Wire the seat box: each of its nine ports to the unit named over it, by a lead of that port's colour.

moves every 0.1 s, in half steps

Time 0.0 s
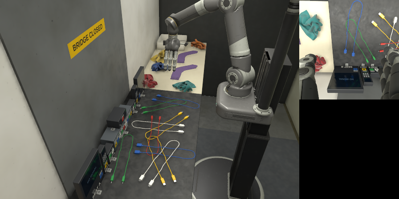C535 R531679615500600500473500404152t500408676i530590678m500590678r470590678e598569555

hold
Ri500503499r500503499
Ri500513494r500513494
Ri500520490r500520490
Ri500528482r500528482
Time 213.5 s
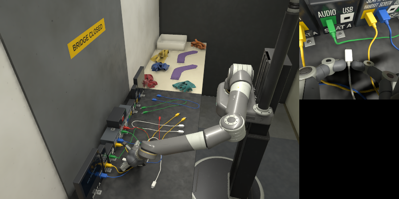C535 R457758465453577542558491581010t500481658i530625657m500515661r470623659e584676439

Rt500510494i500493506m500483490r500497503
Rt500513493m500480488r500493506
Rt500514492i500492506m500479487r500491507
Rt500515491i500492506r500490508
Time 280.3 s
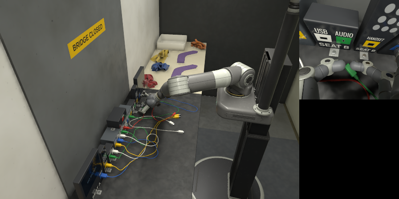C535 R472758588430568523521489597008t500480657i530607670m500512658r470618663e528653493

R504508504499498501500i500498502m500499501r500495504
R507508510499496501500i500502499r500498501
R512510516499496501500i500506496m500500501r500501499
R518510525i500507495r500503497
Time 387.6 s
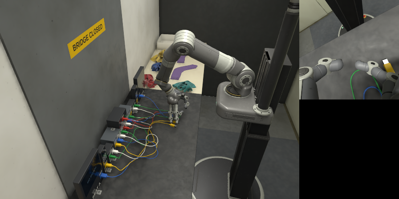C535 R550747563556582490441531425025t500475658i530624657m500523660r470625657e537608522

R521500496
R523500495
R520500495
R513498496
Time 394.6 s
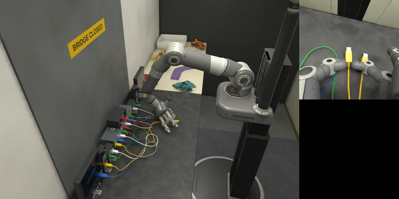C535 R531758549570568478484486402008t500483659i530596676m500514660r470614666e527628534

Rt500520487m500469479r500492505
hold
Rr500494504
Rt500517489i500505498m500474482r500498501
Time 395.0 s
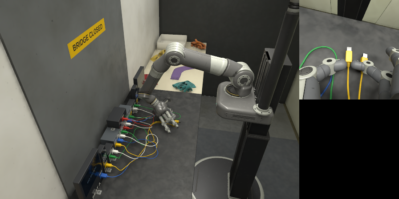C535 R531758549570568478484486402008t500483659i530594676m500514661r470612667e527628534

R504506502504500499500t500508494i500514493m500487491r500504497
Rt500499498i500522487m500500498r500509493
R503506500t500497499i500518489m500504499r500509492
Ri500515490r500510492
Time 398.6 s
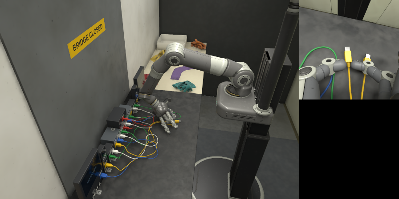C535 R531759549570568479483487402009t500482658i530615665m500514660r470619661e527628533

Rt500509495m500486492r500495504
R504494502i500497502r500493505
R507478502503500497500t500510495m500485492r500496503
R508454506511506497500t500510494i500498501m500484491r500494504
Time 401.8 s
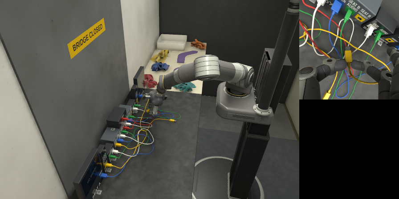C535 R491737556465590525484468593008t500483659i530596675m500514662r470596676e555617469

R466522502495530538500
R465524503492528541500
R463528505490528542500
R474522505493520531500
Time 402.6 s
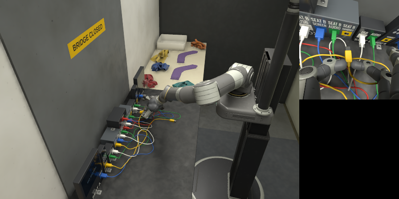C535 R480743558441574533525478594008t500483660i530595676m500514662r470594677e555641458

Rt500513491i500494502m500479487
R500500500t500512492i500498501m500480488r500499501
R499502499i500503499r500503499
hold
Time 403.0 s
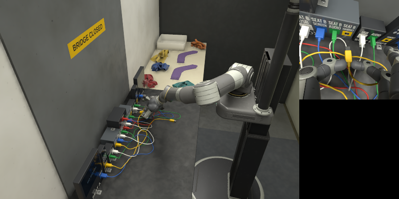C535 R480743558441574533525478594008t500483660i530590678m500514662r470590678e555641458

Ri500503499r500504498
hold
hold
hold
Ri500511494r500512494
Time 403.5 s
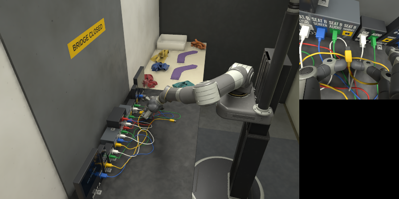C535 R480744558441574533525478594008t500483660i530594677m500514662r470593677e555641458

Ri500520489r500520489
Ri500519489r500519489
Ri500519487r500519487
Ri500516487r500517488
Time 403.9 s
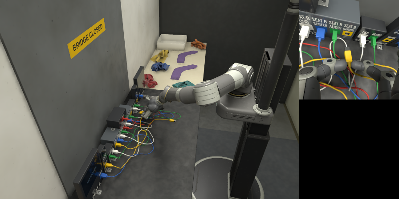C535 R480744558441574533525478594008t500484659i530616664m500515663r470613666e555641458

hold
Rt500511494i500507494r500511491
Rt500509496m500478485
hold
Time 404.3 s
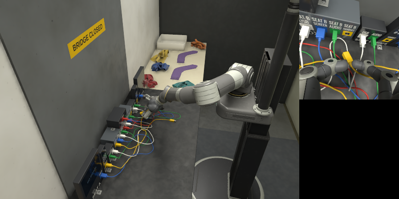C535 R480744558441574533525478594007t500486656i530626655m500516664r470622660e555641458

hold
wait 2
R501498501
hold
hold
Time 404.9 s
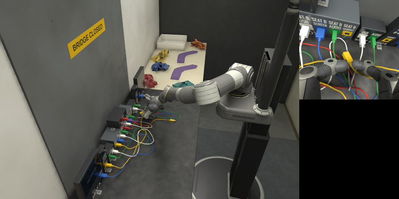C535 R480743558441574533525478594007t500486657i530626655m500516664r470622660e555641458

hold
Rr500495504
Rr500486511
Rr500491507
Rr500484510
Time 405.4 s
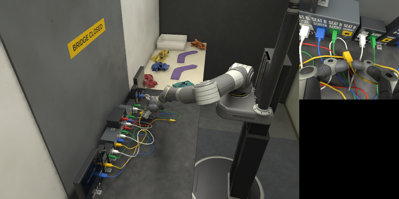C535 R480743558441574533525478594007t500486657i530626655m500516664r470610669e555641458

Rr500487508
Rr500491505
hold
hold
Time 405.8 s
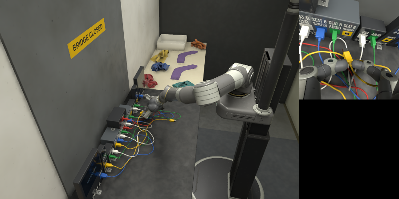C535 R480743558441574533525478594007t500485658i530626655m500516664r470594678e555641458

Rr500504498
Rr500506497
hold
hold
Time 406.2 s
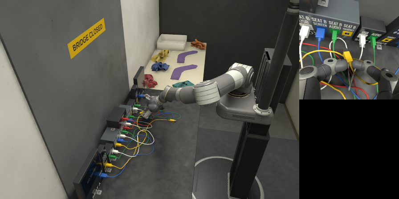C535 R480743558441574533525478594007t500485658i530626655m500516664r470598677e555641458

Rr500508495
Rr500509495
hold
Rr500508495
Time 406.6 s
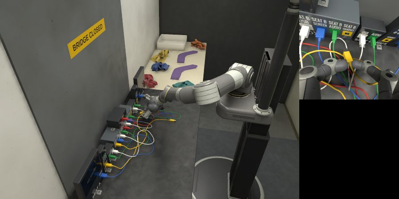C535 R480743558441574533525478594007t500485658i530626655m500516664r470605673e555641458

Rr500510493
Rr500510492
Rr500508494
Rr500507494
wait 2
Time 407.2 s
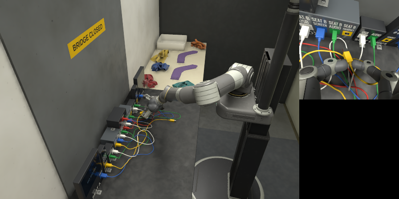C535 R480743558441574533525478594007t500485658i530626655m500516664r470613667e555641458

R511490497497496494500
R524480494496490487500
R533474488495482480500
R539476483491476473500
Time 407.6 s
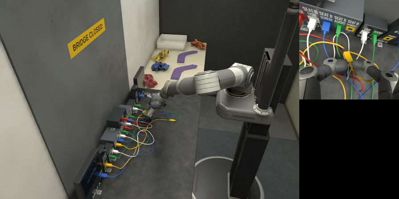C535 R486739555447581525513478597007t500485658i530626655m500516664r470613667e555630462

R546478476487470469500
R556478472484462468500
R567480464480452470500
R576484455475446474500
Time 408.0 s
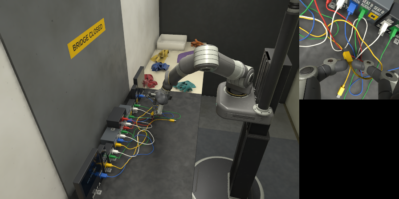C535 R499735547463593500478491597007t500485658i530626655m500516664r470613667e555608477

R579490453474444484500
R581496451475444494500e494450580
R573502452477448502500
R565508458480454508500
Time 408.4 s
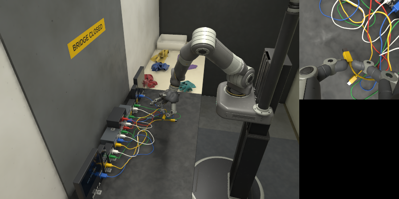C535 R516735536471591471441506581007t500485658i530626655m500516664r470613667e554596494

R556512463480460514500
R548512469484464518500
R543518473487468521500
R537524476487472524500
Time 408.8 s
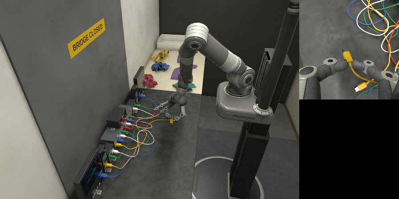C535 R527738529468583454421504561007t500485658i530626655m500516664r470613667e549596508

R532534481489476524500
R527542485491480525500e443560562
R522544488492484524500e445568564
R514544492494488520500
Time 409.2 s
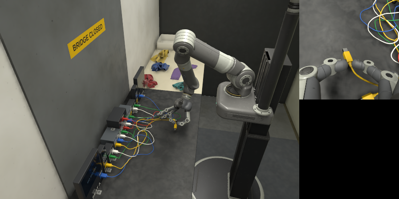C535 R532746526461573444413492549007t500485658i530626655m500516664r470613667e537607522

R509542495497492514500
R504540499498496507500
R503532500
R501524499
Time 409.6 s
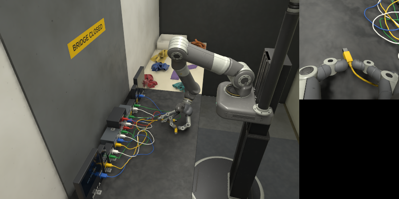C535 R533754525459570442412488547007t500485658i530626655m500516664r470613667e531618530

R501518501
R500514500
R500510500
R500508500
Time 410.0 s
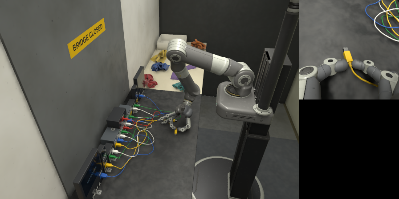C535 R533757525459570442412488547007t500485658i530626655m500516664r470613667e529622531

R500508500
Rr500507494
Rr500507494
R500504500
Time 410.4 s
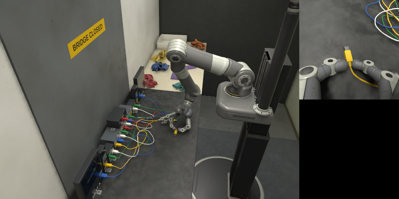C535 R533758525459570442413487547007t500485658i530626655m500516664r470614666e529622531

Rr500507494
Rr500507494
Rt500507496m500483489r500505496
Rt500502499m500494497r500501499
R501500501t500499500m500501500r500499501
Rt500498500m500502500
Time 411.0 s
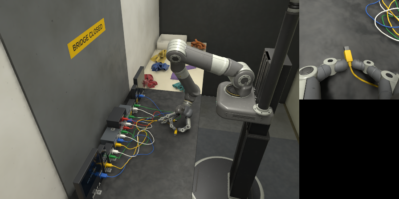C535 R533758525459570442412487547007t500485658i530626655m500516664r470616665e529622531

R500498500t500496500m500504500
R500494500499498499500t500495500m500505500r500499501
R500492500499492499500t500490500i500499501m500509498r500503498
R496488498497482500500t500493500m500506497r500507494
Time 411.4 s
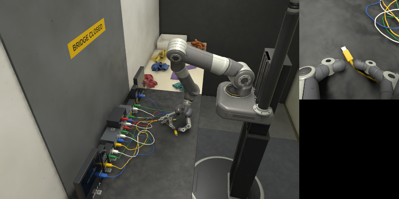C535 R533757525460570441412488545015t500481658i530626655m500520664r470615665e529621531

R493484498494474500500m500503497
R492486500494470500500r500505496
R493492501496470498500m500499499r500505496
R496496501499478499500r500505496e500502494
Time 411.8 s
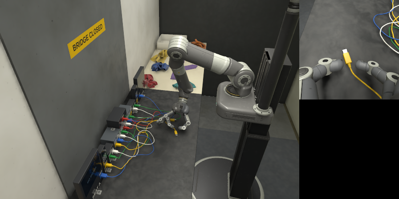C535 R532754525475568431404490525025t500475657i530625656m500524661r470621661e531618532

R497500500500488500500
Rr500503497
R500500500
hold
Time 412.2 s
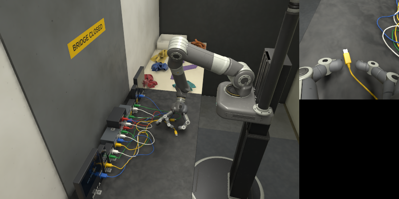C535 R531754525479568430402490519025t500475658i530625656m500523660r470624658e530619531

hold
R497500497499484499500
R494500494499470499500
R493502496499466499500
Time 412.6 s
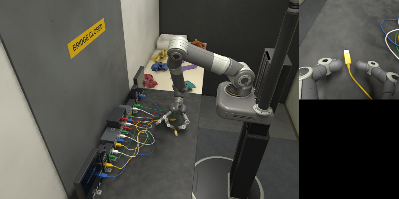C535 R531754524487568428401490508025t500475658i530625656m500523660r470625657e530619530

R494502497500468500500
R496508498500480500500
R499516499
R500518500e490522498
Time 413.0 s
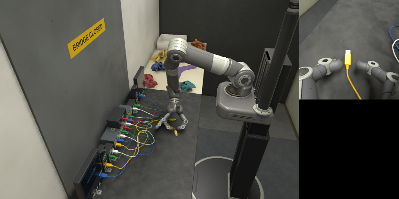C535 R531756523499568426401491493025t500475658i530625656m500523660r470625657e529621530

R500516500
R500514500
R500510500
hold
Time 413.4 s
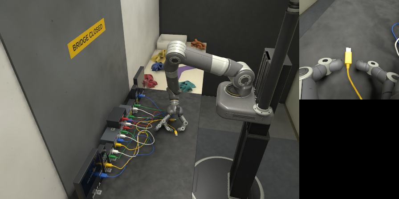C535 R530759523498568426401490493025t500475658i530625656m500523660r470625656e528624530

Rr500499501
hold
hold
Rt500505500m500495499
hold
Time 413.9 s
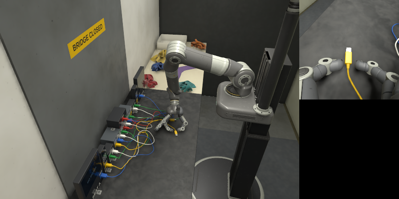C535 R531759523498568427401489493024t500476658i530625656m500523660r470625656e528624530

Rm500495500
Rt500503500m500495500
Rt500503500m500495500
Rt500503500m500495500
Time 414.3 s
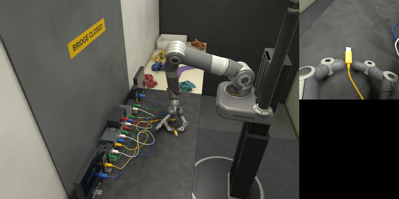C535 R530759523498568427401489493012t500481658i530625656m500515660r470625656e528624530

Rt500504500m500495500
Rt500502498i500498502m500495497r500498502
Rt500509494i500493506m500484490r500493506
Rt500515490i500493506m500475482
Rt500517489i500493506m500473482r500493506
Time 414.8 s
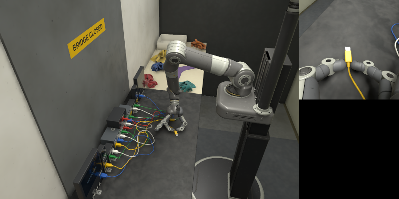C535 R530759524498568427401489493009t500482658i530620661m500514659r470624658e528624530

Rt500518489i500492506m500472482r500493506
Rt500519488i500492506m500472481r500493506
Ri500492506
Ri500492505m500472480r500493506
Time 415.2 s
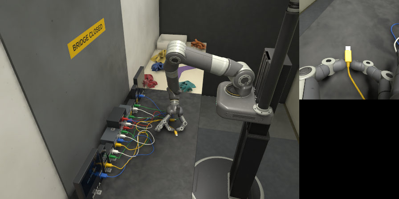C535 R530759524498568427401489493008t500482659i530612667m500513660r470623658e528624530

Ri500492505
hold
Ri500494504r500491507
hold
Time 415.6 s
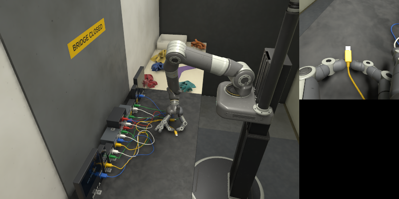C535 R530759524497568427401489493008t500482659i530604672m500513660r470623659e528624530

hold
Rt500520487i500500499r500492506
hold
Ri500501499
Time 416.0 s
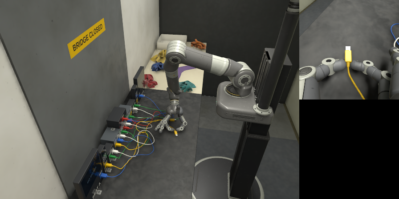C535 R530759524497568427401488493008t500482659i530601674m500513660r470622659e528624530

Ri500496502
hold
Ri500515490r500505495
Ri500517489r500508493
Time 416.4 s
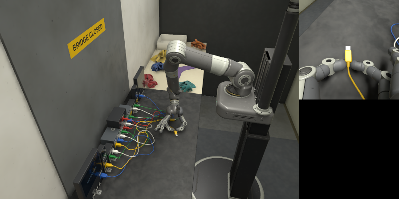C535 R530759524497568427401489493008t500482659i530601674m500513660r470623658e528624530

Ri500517489r500509491
Rt500519487i500515489r500506494
Ri500511491r500499501
Ri500508493r500496504
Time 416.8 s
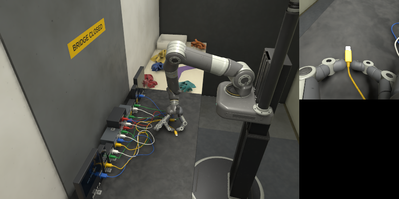C535 R530759524498568426401490493008t500482659i530623658m500513660r470630651e528624530

hold
hold
hold
hold
R501486501
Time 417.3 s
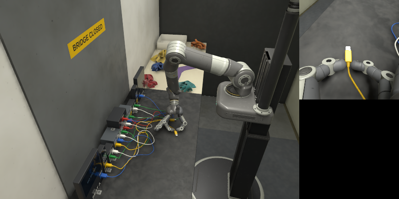C535 R530759524498568426401490493008t500482659i530622659m500513660r470628654e528624530

R500468506500504497500
R495442513500518494500
R488424519502532490500e533434488
R474418530502548484500e539432477
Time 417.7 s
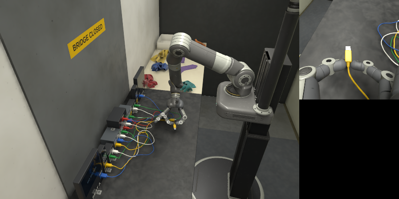C535 R528745527489569429401496511008t500482659i530622659m500513660r470626655e533613528

R459422536502560482500e540436470
R449438542505564482500
R444454545506564483500
R438468545506564486500
